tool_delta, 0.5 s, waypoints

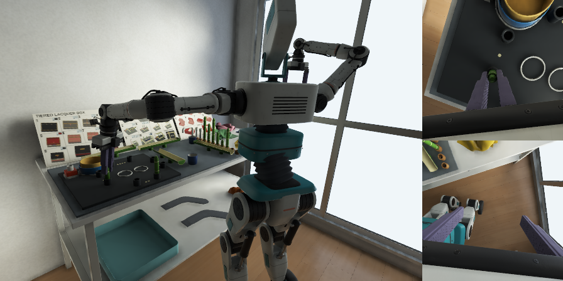R 498 60 1322, 0 100 0, 94 0 34, 128. L -436 397 852, -16 99 5, 26 0 97, 19. Base. Camera 1285, 1 28 96, 100 -3 0

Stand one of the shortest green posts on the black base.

R500500500 L498501513500500500481 B500500500
